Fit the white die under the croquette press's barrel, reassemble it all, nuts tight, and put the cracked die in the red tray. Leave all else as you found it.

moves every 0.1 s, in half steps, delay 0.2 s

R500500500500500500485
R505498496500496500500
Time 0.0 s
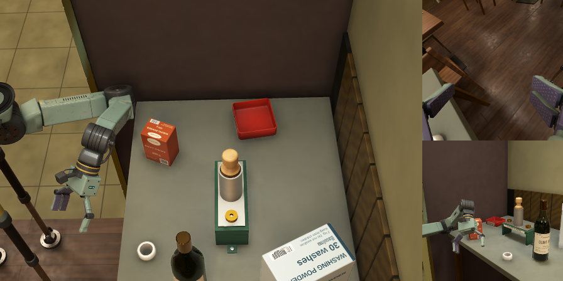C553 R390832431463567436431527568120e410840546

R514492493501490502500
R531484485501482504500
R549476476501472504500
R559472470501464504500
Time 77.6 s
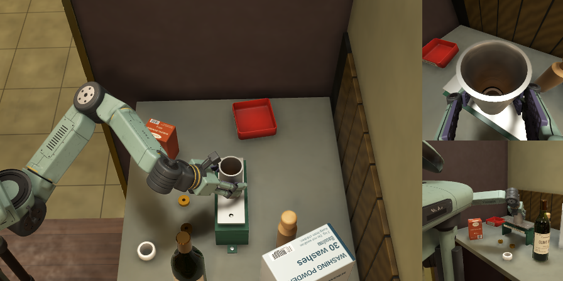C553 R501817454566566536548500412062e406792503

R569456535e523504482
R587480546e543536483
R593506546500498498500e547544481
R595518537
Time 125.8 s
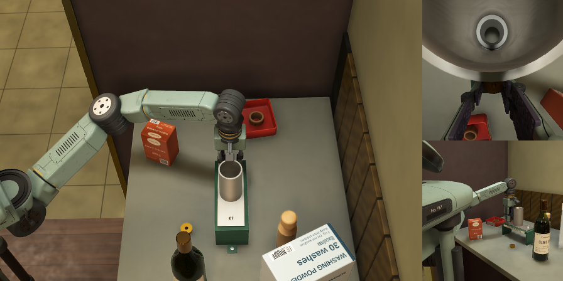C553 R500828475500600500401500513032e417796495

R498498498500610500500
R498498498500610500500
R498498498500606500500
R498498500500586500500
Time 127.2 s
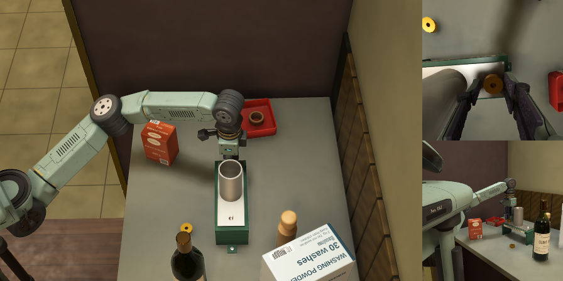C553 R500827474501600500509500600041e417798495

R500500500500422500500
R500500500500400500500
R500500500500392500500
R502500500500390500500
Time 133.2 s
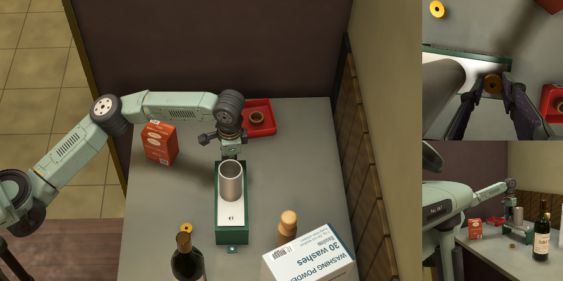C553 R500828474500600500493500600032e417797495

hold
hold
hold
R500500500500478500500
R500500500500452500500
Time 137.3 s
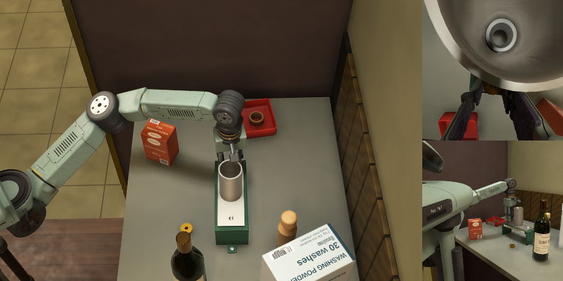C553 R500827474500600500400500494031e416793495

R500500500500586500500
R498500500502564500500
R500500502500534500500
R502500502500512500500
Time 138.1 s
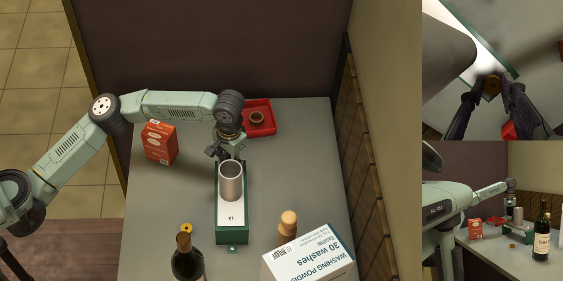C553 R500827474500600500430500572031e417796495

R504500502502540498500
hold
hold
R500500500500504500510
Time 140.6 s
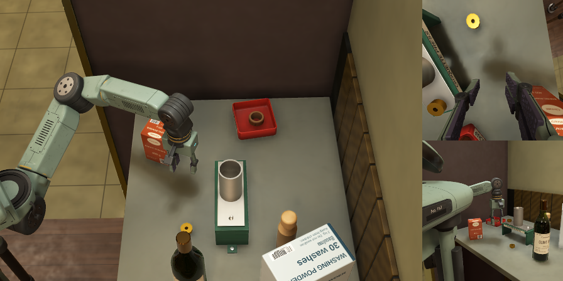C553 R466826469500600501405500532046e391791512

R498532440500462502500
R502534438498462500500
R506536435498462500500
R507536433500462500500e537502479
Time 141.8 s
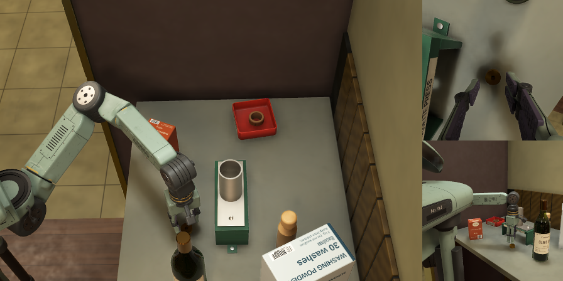C553 R468844437500600500406500466046e406790502

R500510500
R500520500
R500528500
R500534500
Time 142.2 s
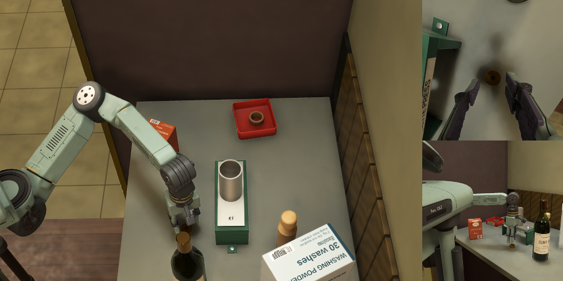C553 R468845437500600500406500466046e406791502

R498530498
R500522500
R500512500
hold
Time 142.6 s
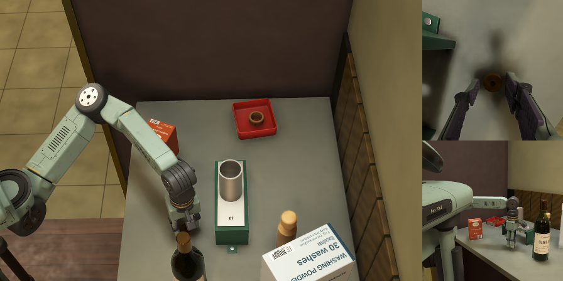C553 R468851437500600500406500466046e407793503

hold
R500500500500500500460
R500500500500500500460
R500500500500500500460
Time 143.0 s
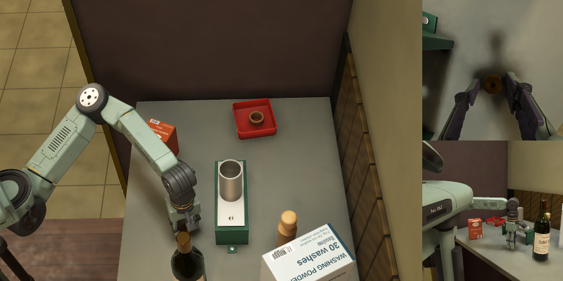C553 R468852437500600500406500466046e407794503

R500500500500500500461
hold
hold
hold
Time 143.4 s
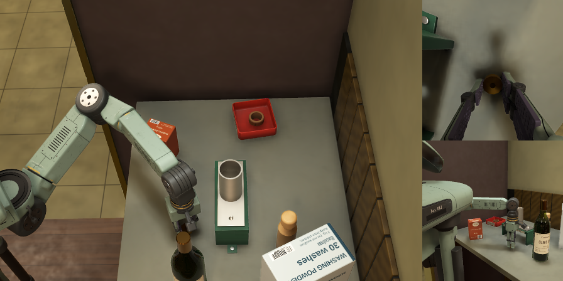C553 R468852437500600500406500466032e407794503

hold
hold
hold
R500484500500498500500
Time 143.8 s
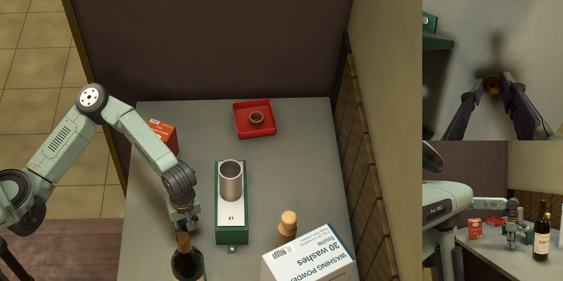C553 R468852437500600500406500466031e407794503

R500466500500494500500
R502444500500482500500e497480492
R506430500500470500500e505488490
R514424499500464500500e509482483
R522428498502464500500e508468475
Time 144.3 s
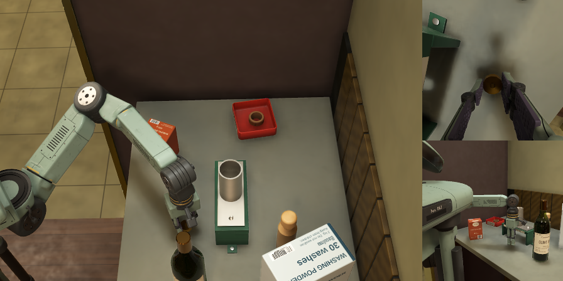C553 R468846437500600500408500460031e406792503

R528436494502462500500
R536446493500462500500
R546458495500462500500e524482466
R554466496500462498500e538504467
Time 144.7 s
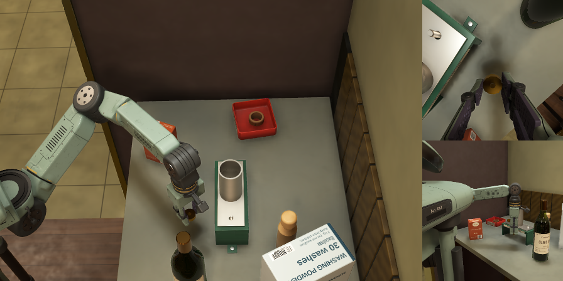C553 R472830436500600500423500436031e408786498

R560478494500462498500e542508463
R566490491500462500500
R574500491502462500500
R574506493502466498500
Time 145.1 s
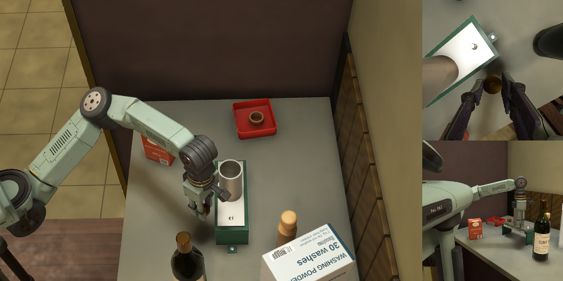C553 R483822435500600499444499417031e415784490

R558508494502474498500
R536508495500486498500
R518504499500494496500
R506502500500498498500
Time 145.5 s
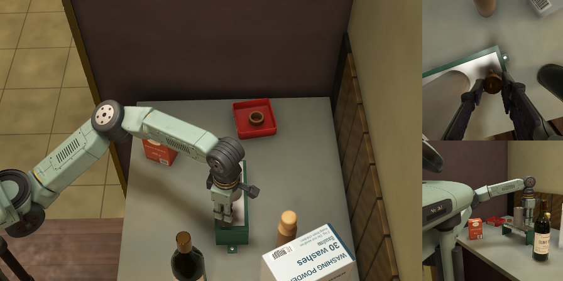C553 R498823433499600500467500406031e424785479

hold
hold
R498506500
R498514500
R500520502
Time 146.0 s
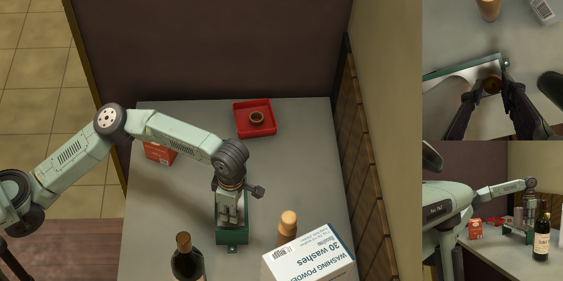C553 R500824433500600500469500405031e425785478

R500518500
R500510500
hold
hold
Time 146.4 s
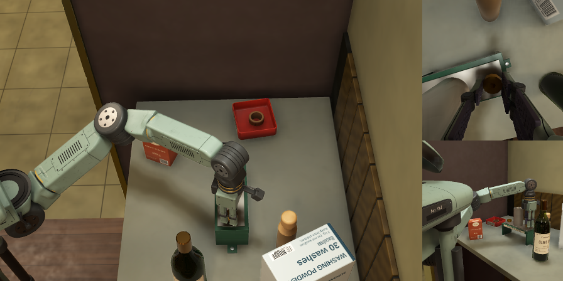C553 R500827433500600500469500405031e425787479

R500504500500522500500
R500504500500548500500
R500504500500576500500
R500504500500596500500
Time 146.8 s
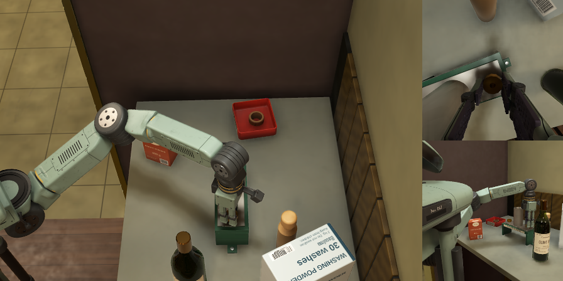C553 R500827433500600500459500409031e425787479

R500504500500606500500
R500504500500612500500
R500504500500610500500
R500504500500608500500
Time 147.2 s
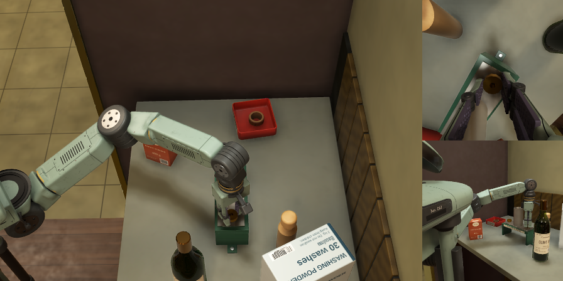C553 R500827433500600500409500458031e426790479

R500504498500610500500
R500504498500610500500
R500504498500608500500
R500504498500610500500
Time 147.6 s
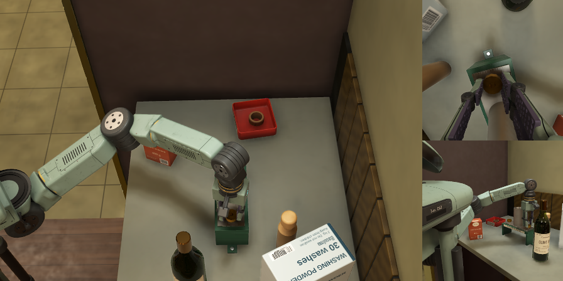C553 R500827433500600500407500537031e428793480

R500504498500610500500
R498504498500610500500e496494502
R498504498500608500500
R498504498500606500500
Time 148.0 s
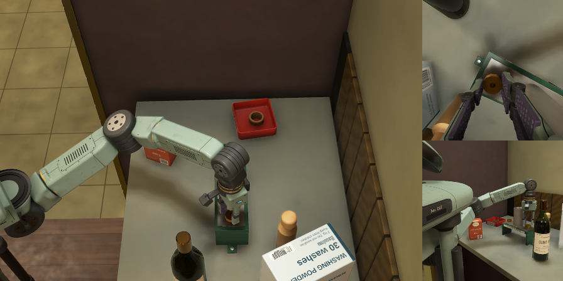C553 R500827433500600500462500593031e429796480

R498504498500588500500
R498504498500564500510
R498504498500536500500
hold
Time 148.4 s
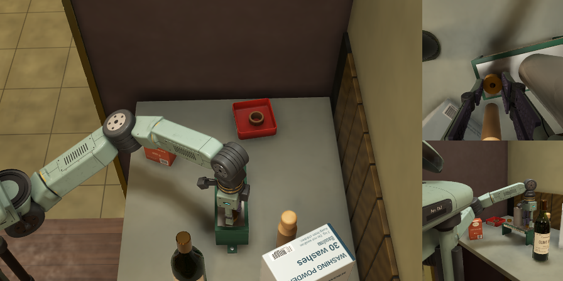C553 R500827433501600500529500596031e429796480

R500500500500502500500
hold
hold
R502500500500478500500
R502500500500452500500
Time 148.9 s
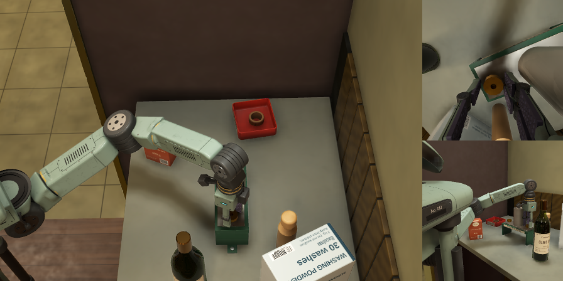C553 R500828433500600500539500592041e429797480

R500500500500422500500
R500500502500402500500
R500500502500392500500
R500500500500388500500
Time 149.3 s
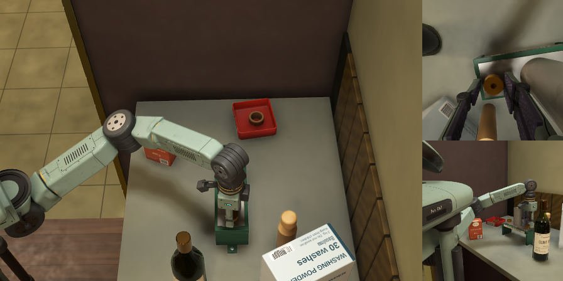C553 R500828433500600500507500600041e428796480

R500500500500390500500
R500498500500388500500
R502500502500388500500
R502500500500388500500
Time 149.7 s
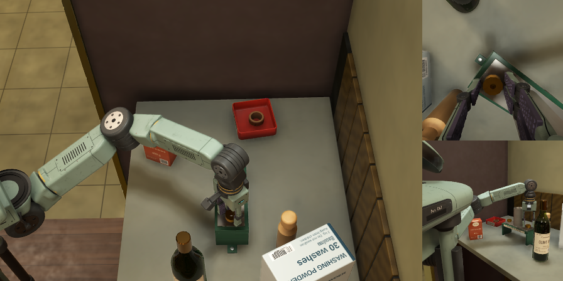C553 R500828433500600500433500574041e427793480

R500500500500390500500
R500500500500388500500
R500500502500388498500
R500500502500388498500
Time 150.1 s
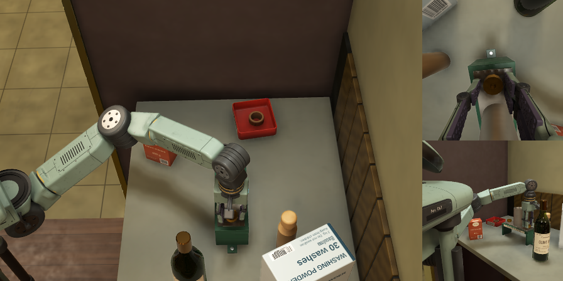C553 R500828433500600500400500500041e426790479

R498500502500390500500e488474495
R500498500500388500500e494486496
R500498500500390500500e500500500
R500502500500390500500
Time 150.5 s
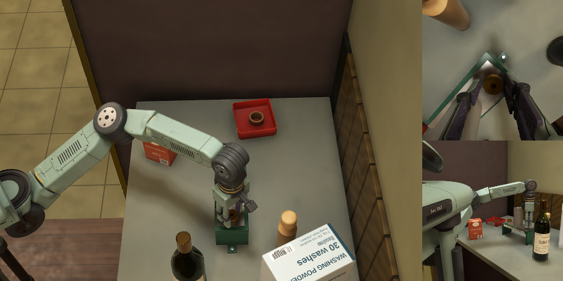C553 R500828433500600500433500426041e424785478

R498500500500390500500e500504502
R498498500500390500500
R500502500500388500500
R500500498500388500500e500502502
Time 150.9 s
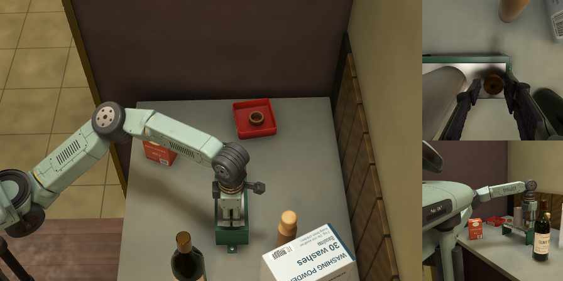C553 R500827433500600500508500400041e424785478

R500500498500390500500
R500502500500390500500e500500500
R500500500502390500500e502506502
R500500500500390500500
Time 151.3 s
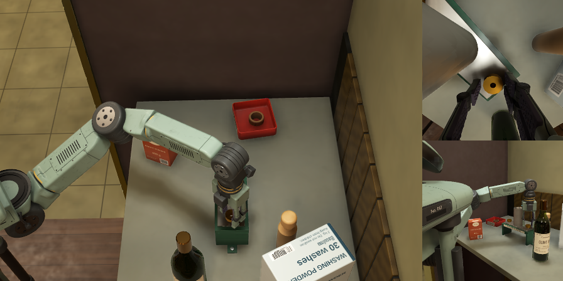C553 R500828433500600500579500439041e424784478

R502500500500388500500
R500498500500394500500
R500498498500414500500
R500500500500442500460
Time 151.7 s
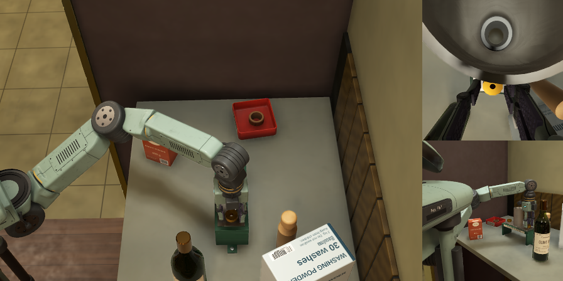C553 R500828433500600500598500518041e424783478

R500502500500490500500
R500500500500534500500
R500500500500574500500
R498500500500600500500
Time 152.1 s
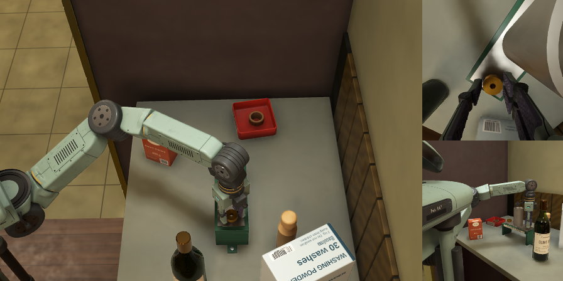C553 R500828433500600500583500556034e423781477

R498500500500608500500
R500500500500610500500
R500500500500612500500
R500500500500610500500
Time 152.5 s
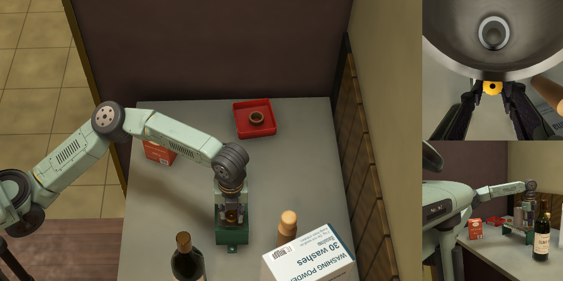C553 R500828433500600500600500493031e424784478

R500500502500610500500
R500500502500612500500
R500500502500610500500
R500500502500610500500e510522501
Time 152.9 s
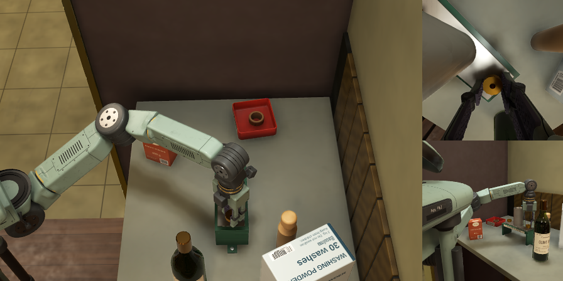C553 R500828433500600500561500421031e426788479

R500500502500610500500
R500500502500610500500
R500498502500608500500
R502498502500610500500
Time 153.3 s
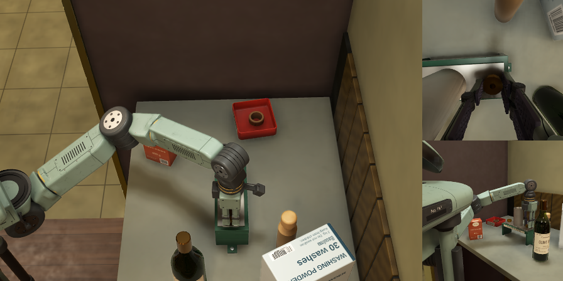C553 R500828433500600500482500402031e427793480

R502498500500610500500
R502498500500612500500
R502498500500610500500e500494498
R502498500500610500500
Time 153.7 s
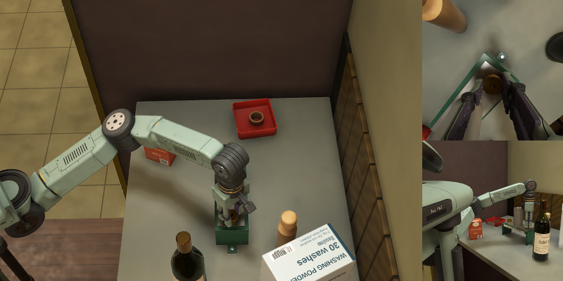C553 R500828433500600500416500446031e428796480

R502498500500610500500
R502498500500612500500
R502498500500612500500e502500496
R502498500500612500500e496484496
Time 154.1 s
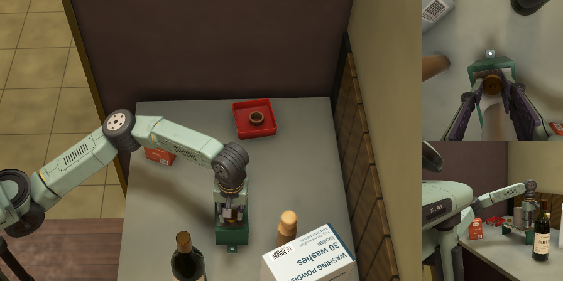C553 R500828433500600500403500525031e429796480

R502498500500610500500
R500498500500610500500
R500498498500612500500
R500498498500606500500
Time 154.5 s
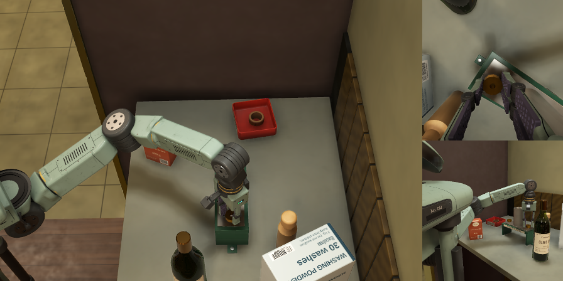C553 R500828433500600500453500588031e428795480

R500498498500588500500
R500498498500564500510
R500498498500534500500
hold
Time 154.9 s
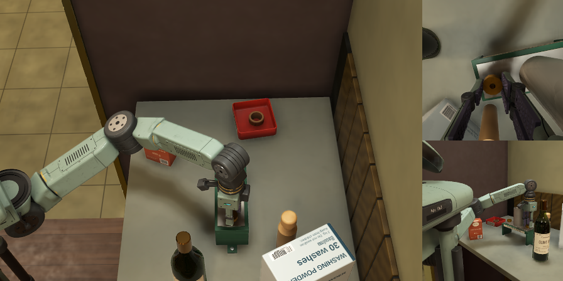C553 R500828433500600500527500596031e429797480

hold
hold
hold
R500500502500478500500
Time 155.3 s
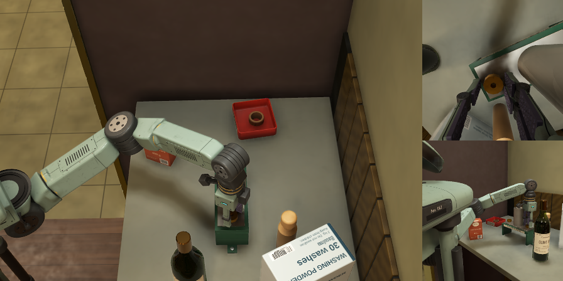C553 R500828433500600500541500591041e429798480

R500500502500452500500
R500500500500422500500
R500500498500402500500
R502498500500392500500
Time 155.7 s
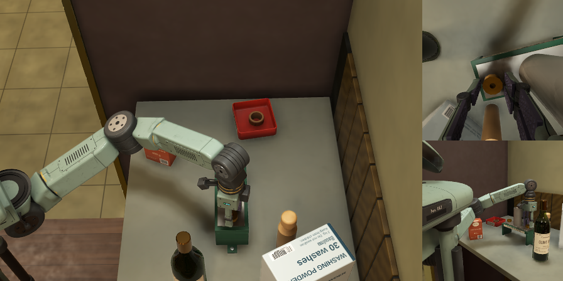C553 R500828433500600500517500599041e429797480

R502498502500388500500
R500500500500390500500
R500500500500390500500
R500500502500388498500
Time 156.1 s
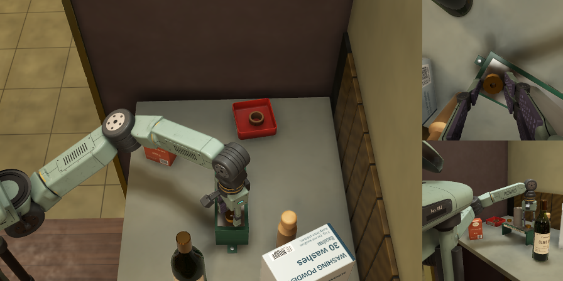C553 R500827433500600500441500581041e428795479

R500500502500388500500
R500500502500390500500
R500500500500388500500
R500500500500388500500
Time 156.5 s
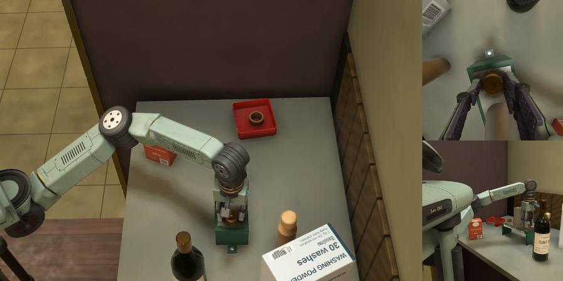C553 R500828433500600500401500511041e427792480

R500500500500390500500
R500500500500392500500
R498500500500390500500
R498500500500388500500
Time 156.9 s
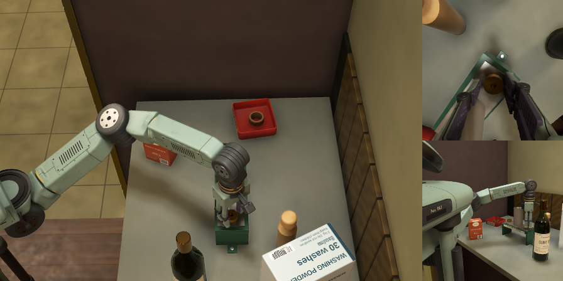C553 R500828433500600500425500434041e426788479

R500498500500388500500e496490498
R500498500500390500500e500500500
R500500500500390500500
R498500500500388500500e498498500
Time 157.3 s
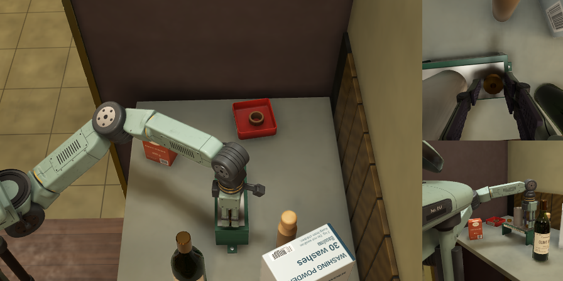C553 R500827433500600500499500400041e424785479

R498500500500388500500e500502502
R500502500500388500500
R500500500500388500500e502502500
R500498500500388500500
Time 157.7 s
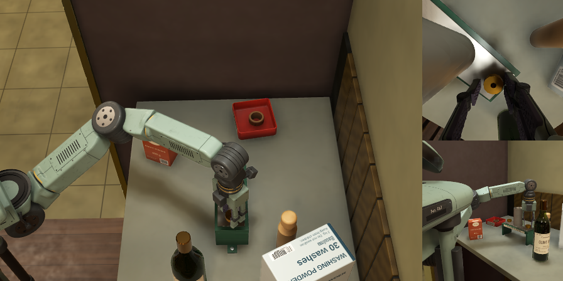C553 R500828433500600500573500431041e424785479

R500502500500390500500e500500500
R500500500500388500500e504506502
R500500498500394500500
R500500500500412500500
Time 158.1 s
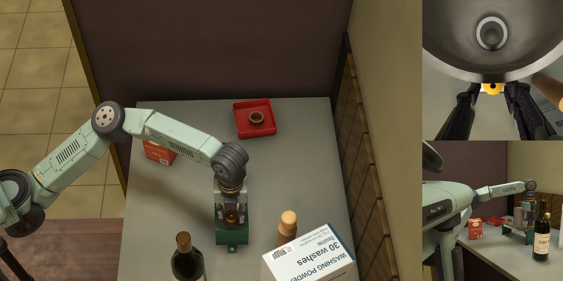C553 R500828433500600500600500507041e424784479

R500498498500442500460
R500500500500490500500
R500500500500534500500
R500500500500574500500
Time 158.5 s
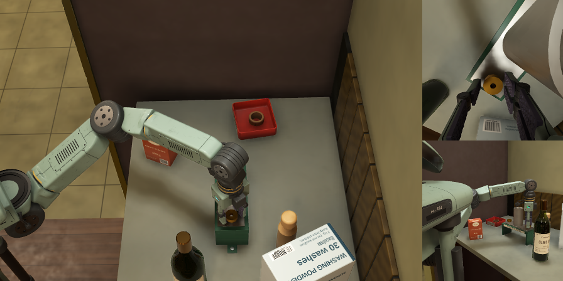C553 R500827433500600500581500558040e423783478

R500500500500600500500
R500500500500610500500
R498500500500610500500
R498500500500612500500
